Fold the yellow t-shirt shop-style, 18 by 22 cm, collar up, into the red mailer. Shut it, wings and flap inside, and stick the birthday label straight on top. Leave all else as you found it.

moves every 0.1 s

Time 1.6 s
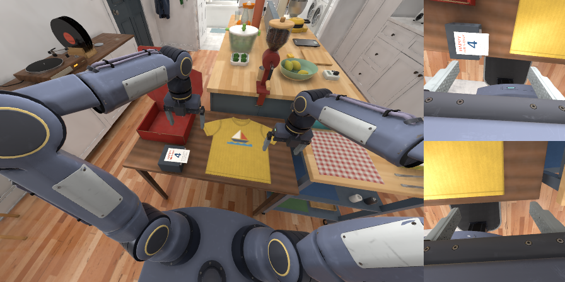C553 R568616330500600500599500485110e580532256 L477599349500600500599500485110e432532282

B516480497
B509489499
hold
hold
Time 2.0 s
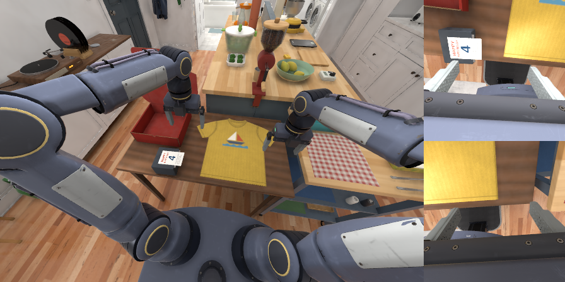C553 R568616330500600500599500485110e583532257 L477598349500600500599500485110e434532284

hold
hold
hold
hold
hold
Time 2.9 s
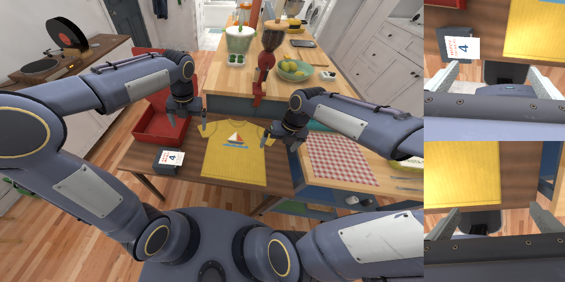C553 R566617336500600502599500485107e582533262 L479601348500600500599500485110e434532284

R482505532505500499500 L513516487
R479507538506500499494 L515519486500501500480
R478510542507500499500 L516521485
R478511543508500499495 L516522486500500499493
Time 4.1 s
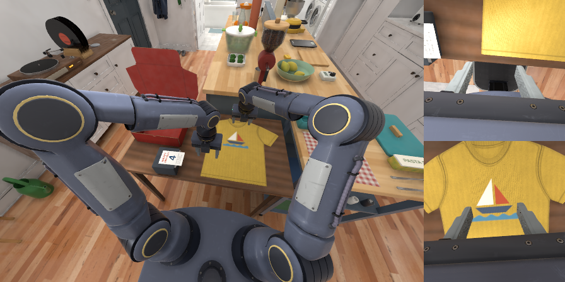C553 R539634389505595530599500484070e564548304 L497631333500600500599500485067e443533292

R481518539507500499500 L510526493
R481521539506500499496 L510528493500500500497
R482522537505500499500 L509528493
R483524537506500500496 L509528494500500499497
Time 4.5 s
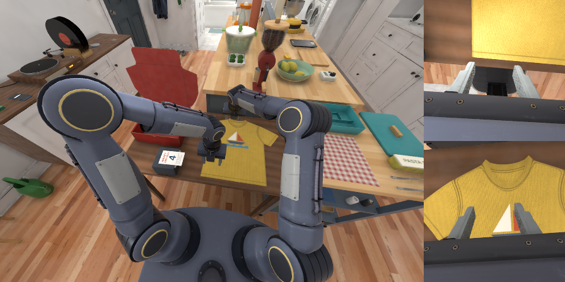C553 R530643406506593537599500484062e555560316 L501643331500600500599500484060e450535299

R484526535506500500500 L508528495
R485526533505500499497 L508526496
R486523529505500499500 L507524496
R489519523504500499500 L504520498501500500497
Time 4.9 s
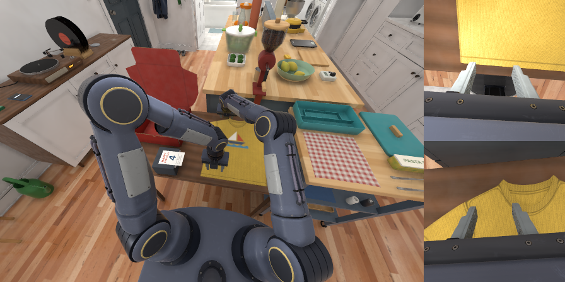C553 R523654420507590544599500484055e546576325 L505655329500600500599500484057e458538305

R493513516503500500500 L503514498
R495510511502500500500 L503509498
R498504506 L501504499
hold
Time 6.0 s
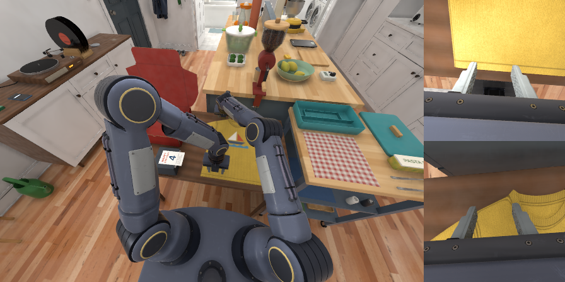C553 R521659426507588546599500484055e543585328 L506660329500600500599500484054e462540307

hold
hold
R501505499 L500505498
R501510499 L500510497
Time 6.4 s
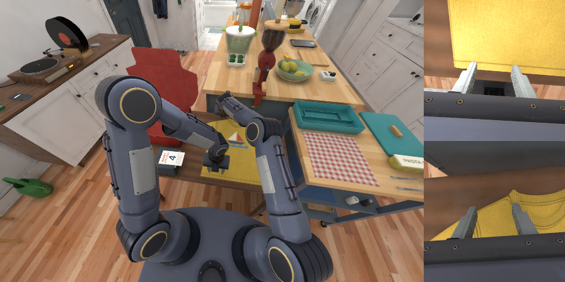C553 R521659426507588546599500484055e543585328 L506661329500600500599500484054e462540308

R501512499 L500512498
R500511499 L500512499
R500510499 L500511499
R500509499 L500509499
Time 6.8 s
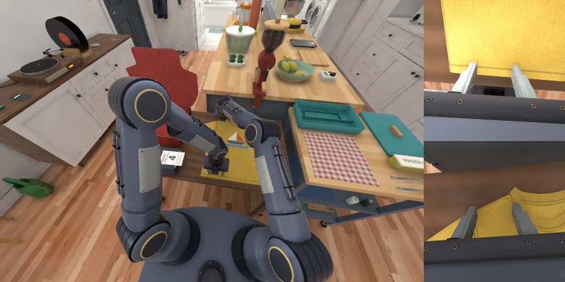C553 R521665425507588546599500484055e542587328 L506666328500600500599500484054e466542310

R500507499 L500507499
R500505499 L500505499
R500503499 L500504499
R500502499 L500503499
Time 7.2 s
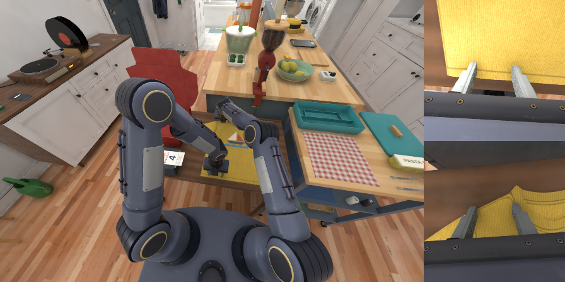C553 R521667425507588546599500484055e542589329 L506669328500600500599500484054e468543312

R501501499501500500497
R501501499500500500509
hold
hold
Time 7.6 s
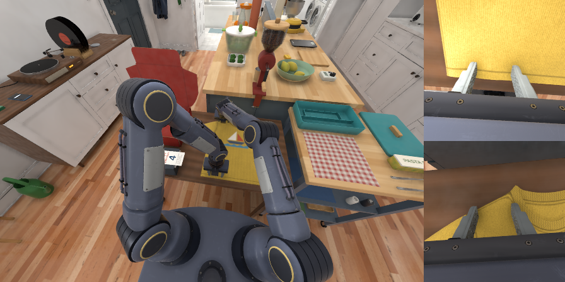C553 R521668426508588546599500484052e542589329 L506669328500600500599500484054e468543312

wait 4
R500501499500500500492 L500501499500500500492
hold
hold
hold
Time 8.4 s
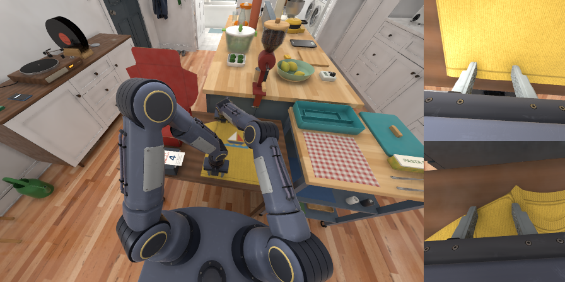C553 R521668426508588546599500484048e542589329 L506669328500600500599500484054e468543312

R500501498500500500490
hold
R499501499500499500509
hold
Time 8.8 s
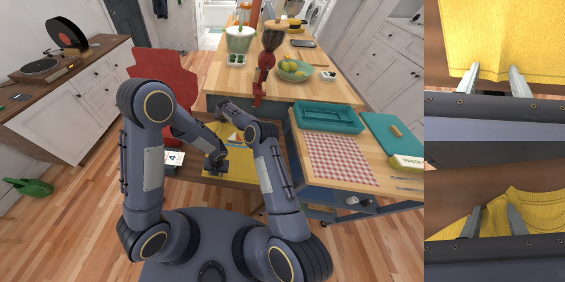C553 R521668426508588547599500485039e542589329 L506669328500600500599500484046e468543312

R500501498500500501500
hold
R500501499
hold
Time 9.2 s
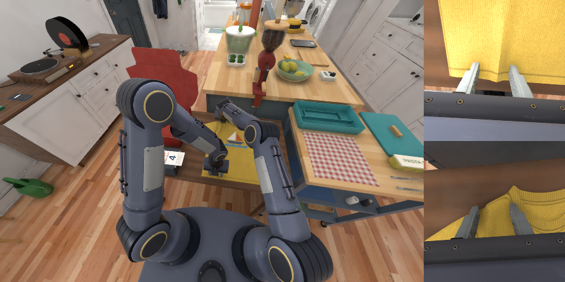C553 R521668426507588547599500485048e542589329 L506669328500600500599500484046e468543312

R500501499500500500492 L500501499500500500494
hold
hold
hold
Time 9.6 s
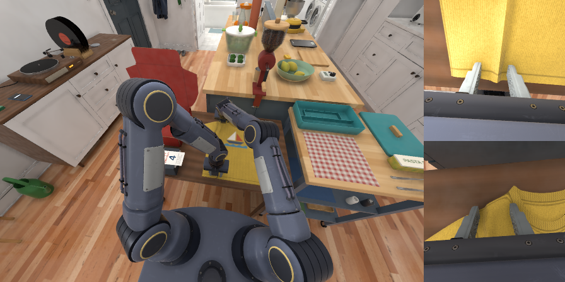C553 R521668426507588547599500485048e542589329 L506669328500600500599500484040e468543312

hold
hold
R500501499500500500495 L500501499500500500494
hold
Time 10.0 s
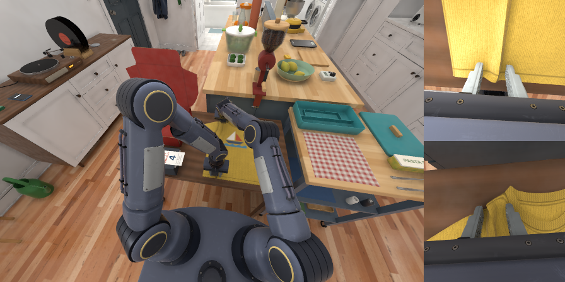C553 R521668426507588547599500485035e542589329 L506669328500600500599500484034e468543312

hold
hold
R500501499500500500494 L499501499500500500494
hold
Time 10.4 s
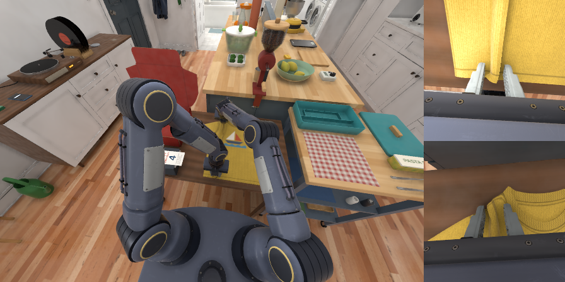C553 R521668426508588547599500485029e542589329 L506669328500600500599500484028e468543312

hold
hold
R500501499499500501493 L500501499500500500494
hold
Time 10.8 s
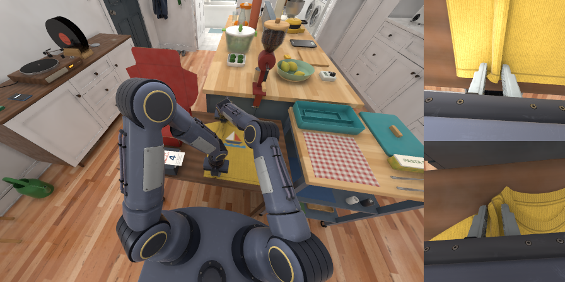C553 R521668426507588546599500485022e542589329 L506669328500600500599500484023e468543312

R500501498500500500500
hold
R500501499500500500495 L500501499500500500493
hold
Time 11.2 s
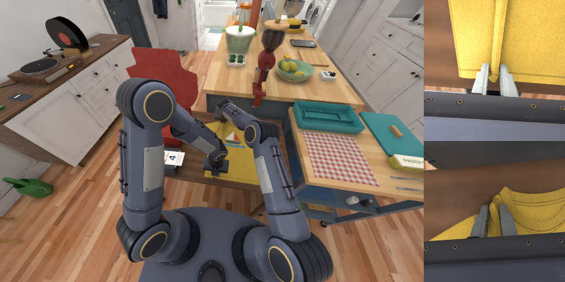C553 R521668426507588547599500485017e542589329 L506669328500600500599500484016e468543312

hold
hold
R500501499500500500493 L500502499500500500494
hold
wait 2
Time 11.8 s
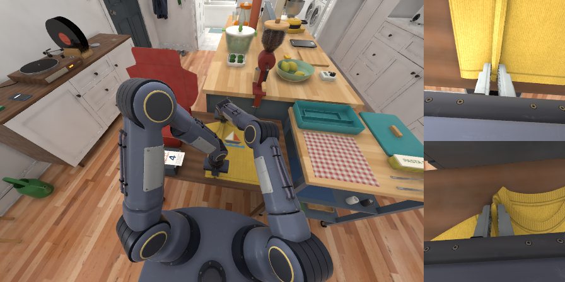C553 R521668426507588547599500485010e542589329 L506669328500600500599500484011e468543312

R499501499500500500495 L499501499500500500495
R499501499500500500495 L499501499500500500495
hold
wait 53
R500498498 L500498499
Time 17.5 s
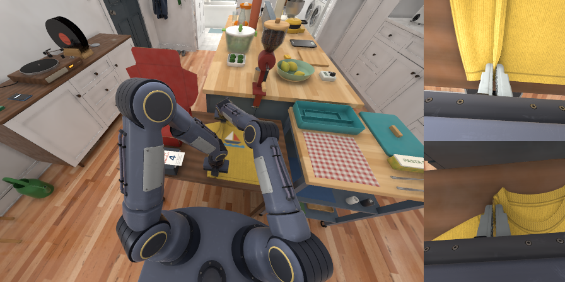C553 R521668426508588547599500485004e542589329 L506669328500600500599500484004e468543312

R500494498 L500494498
R501489498 L501490498
R501485497 L501487497
R501483497 L502483497
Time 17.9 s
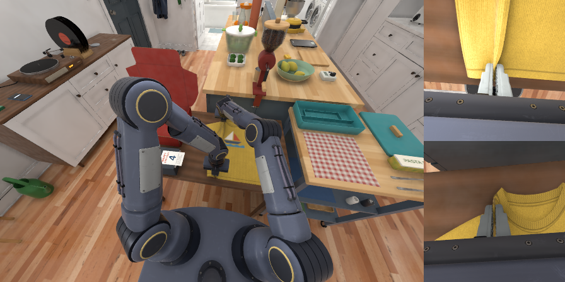C553 R521664425507588547599500485004e543586328 L506665328500600500599500484004e465541309

R502480497 L502481497
R502478497 L502479497
R503476496 L503477497
R503475495 L503475496
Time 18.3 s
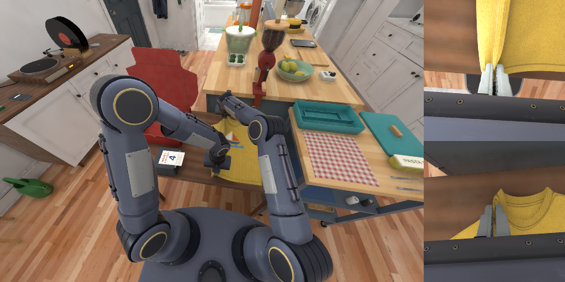C553 R522655424507588547599500485004e544580326 L507656327500600500599500484004e461538305

R504472495 L504473495
R505474494500501501500e509487495 L504474495
R507473493 L503474494500501501500
R510474492500502501500 L501474493500503502500
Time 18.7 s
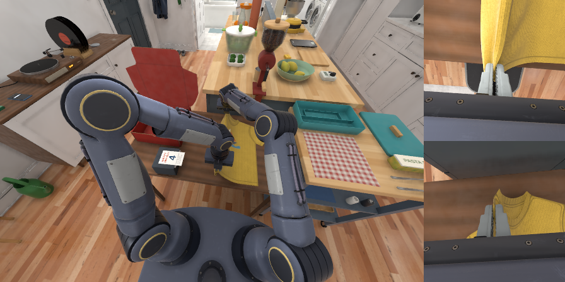C553 R524644422507588547599501484004e547572323 L508645325500600501599500484004e455534298

R512474490500504501500 L499474493500504502500
R515475489500506502500 L497476494500505502500
R517475488501507503500 L496476494500506502500
R518477488501507503500 L495477494501507503500
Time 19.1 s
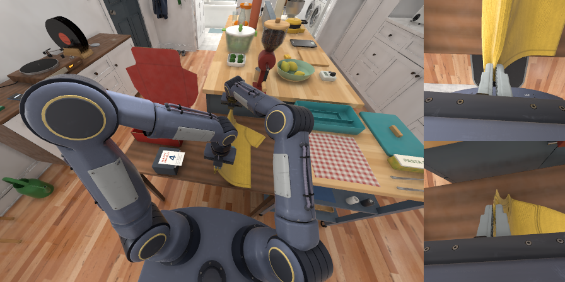C553 R531633417508588547597504476004e552563318 L507634323497600501597503476004e450532293

R519477488501507503500 L494478494501508504500
R519478488500507503500 L494478496501508503500
R519478489500508503500 L495478497501507503500
R519479489501508503500 L495479499501507503500
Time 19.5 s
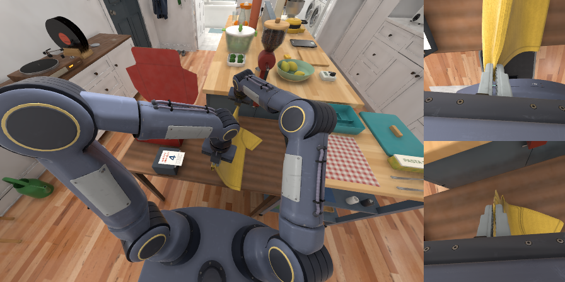C553 R539623413509588546594508466004e557556312 L505624321493600503594508466004e446531288

R519479490502508503500 L494480500501508504500
R520479489502508503500 L493480500501509504500
R521479488501509503500 L493480501502509504500
R521480487502510504500 L492481503502509504500
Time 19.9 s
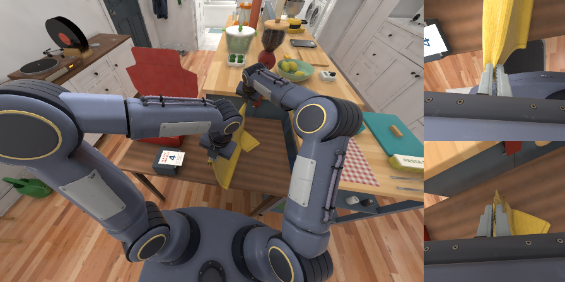C553 R547615409511587547588514455004e561550306 L502616322488599506588513454004e443530285

R522481486502511504500 L492481505502510504500
R523481486502511504500 L492481506503511504500
R522481486503511504500 L491481506503511505500
R522482485503511504500 L492482507503511504500
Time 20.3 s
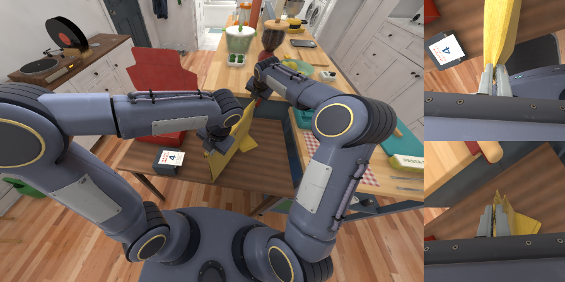C553 R557607403513586549579521442004e565544298 L499608324484598512579520442004e441530283

R521482485503511503500 L492483509503511504500
R520482485503511503500 L491483511503511504500
R519483486503511503500 L492484512503511503500
R520483486503511503500 L493484515503511503500
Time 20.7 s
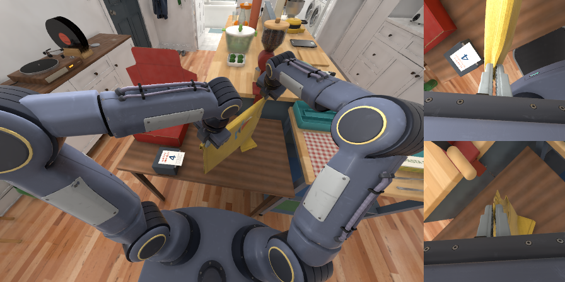C553 R566600397517585550567528431004e568539291 L495600329481596519567527430004e439530281

R519483487503512502500 L493484517504512503500
R519484488503512502500 L493484520504512503500
R519484488503512502500 L493483523504512502500
R519484489503513502500 L495484526503512502500
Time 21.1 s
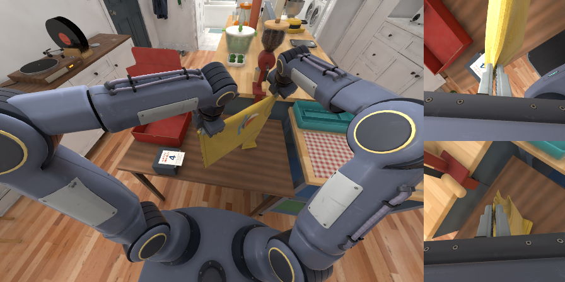C553 R574593392523583551553533422004e569536284 L492593338482594528552533421004e437530280

R517485490503513502500 L496485526503512502500
R515485491504512502500 L496487528504512502500
R515486490504513502500 L497487528505513502500
R513487491503512501500 L498487529504512502500
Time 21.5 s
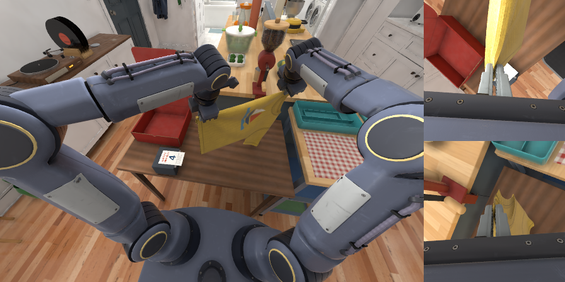C553 R581587388530581550536539415004e570534280 L491588351485592535536538415004e437531282

R512488491503512501500 L499488529504512501500
R512489492504512501500 L500489531505512501500
R510490492504512501500 L500490530505512501500
R509490492504512501500e501498496 L501490532505512501500
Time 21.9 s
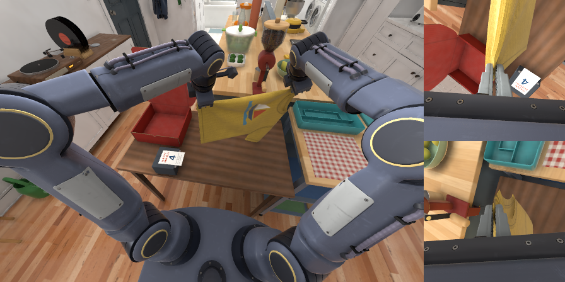C553 R586582385537579548519544412004e569533278 L491583364491590543519544412004e439531286

R509490493505512500500 L502490534505512501500
R508491495505512500500 L503491534505512501500
R506492497504512500500 L504492535505511500500
R506493499504511500500 L504493535504510500500
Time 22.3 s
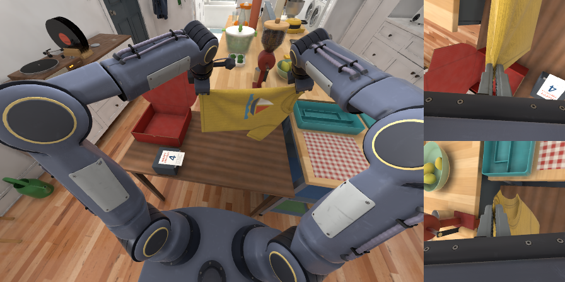C553 R590579383545576546503550414004e568533278 L492580380498587550503550413004e441533292

R505494501504510500500 L504494535504510500500
R504496504503508500500 L505495533504509499500
R502498507503506499500 L504497529504506499500
R502499509503505499500 L504499526503505500500
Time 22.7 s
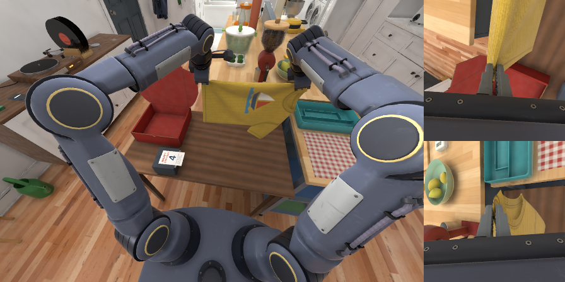C553 R592577385551574544493554416004e566534281 L494578394505584554493554416004e444536300

R502499510502504500500 L503499524503504500500
R503500510501504500500 L503499522502503500500
R502500510502503500500 L503500519502503500500
R501500510502502500500 L503500516
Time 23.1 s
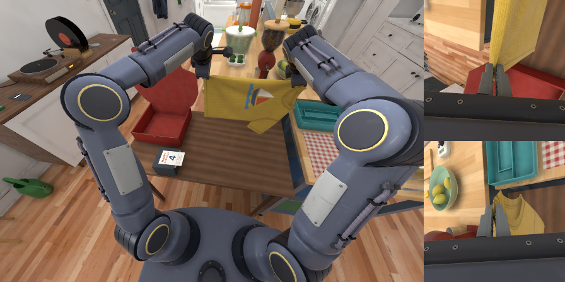C553 R593578390553573543489557418004e563536286 L496578404508583555488556418004e447539307

R501499509 L502499513
R502499506 L501500510501501500500
R501500504501501499500 L501500507
R500500502
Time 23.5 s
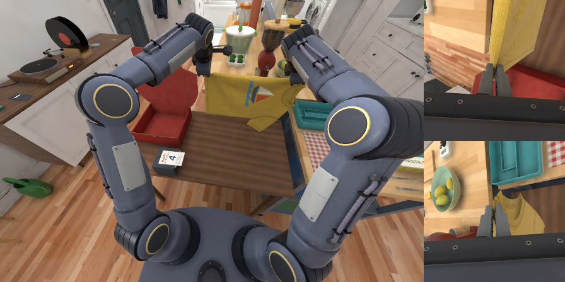C553 R593578393554572543487557419004e562538289 L496579409509582556487557419004e449542311

R500499500500500500500 L500499500
R500498499
hold
hold
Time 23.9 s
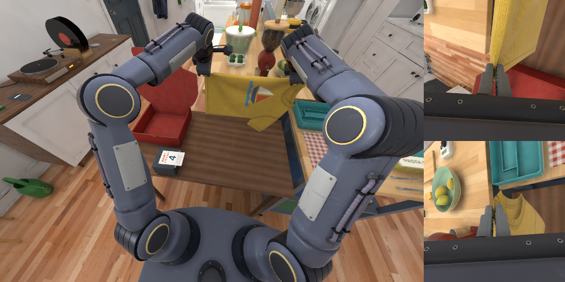C553 R593578394554572543487557419004e562538290 L497579410509582556487557419004e450542311

hold
hold
L499499498
hold
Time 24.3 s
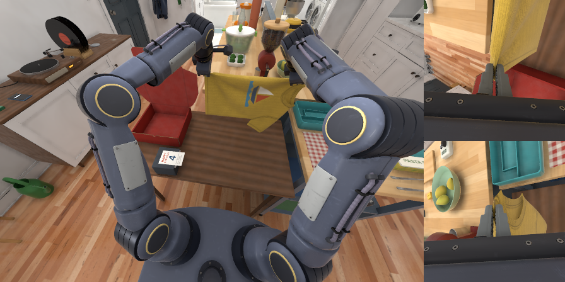C553 R593578394554572543488557419004e562538290 L496579409509582556487557419004e449542311

hold
hold
hold
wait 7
R501500502 L500500502
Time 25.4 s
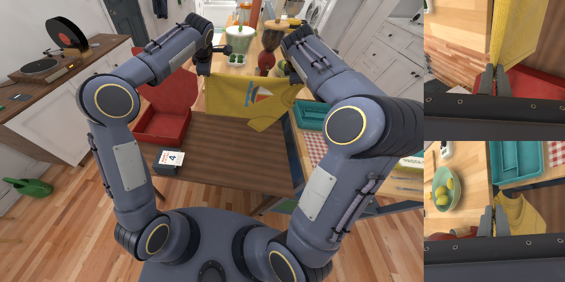C553 R593578394554572543488557419004e562538290 L496579409509582556487557419004e449542311

R501500505 L501500505
R501502507 L501502507
R501503508 L501503508
R502506508 L501505509
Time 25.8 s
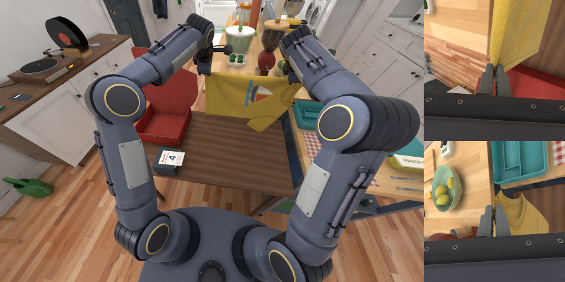C553 R594579397554572543488557419004e562540293 L497580413509582556487557419004e451543313

R502508508 L501508508
R501511503 L500511503
R499514496 L499514496
R498515488 L498515489
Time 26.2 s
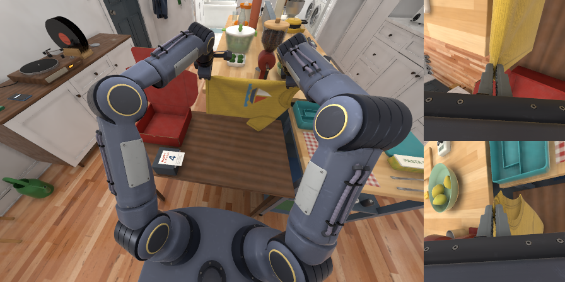C553 R594585398554572543488557419004e562541294 L497586414508582556487557419004e451544314

R497516483 L497516483
R497515480 L497515479
R497514479 L497514479e487494488
R497513479 L497514479
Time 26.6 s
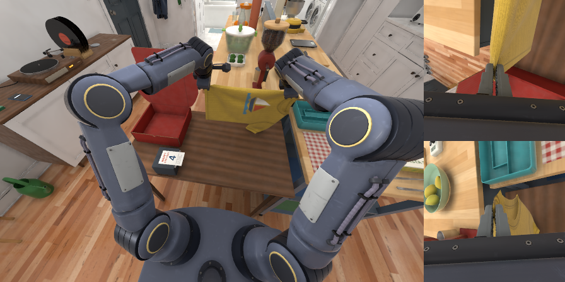C553 R593591390554572543488557419004e562537288 L496592406509582557487557419004e446541309

R497514480 L496514480
R497514480 L497513479
R497514479 L497513479
R497513479 L497514480
